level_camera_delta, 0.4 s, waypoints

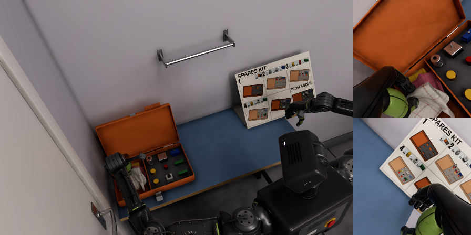R 415 1047 968, -5 100 4, -47 -6 88, 46, tips 15 17 124, 21 77 125, 4 77 125, -12 78 122, -28 80 109. L -372 1036 741, 0 100 -6, 23 -5 -97, 0, tips 15 -39 123, 21 -54 125, 5 -53 124, -13 -49 122, -27 -51 110. Base. Camera 1152, -10 69 71, 99 15 0

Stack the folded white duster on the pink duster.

R500500500500500500501t500500500i500500500m500500500r500500500l500500500 L485536549499498498500t502490496i499508497m500502499r500500500l500500500
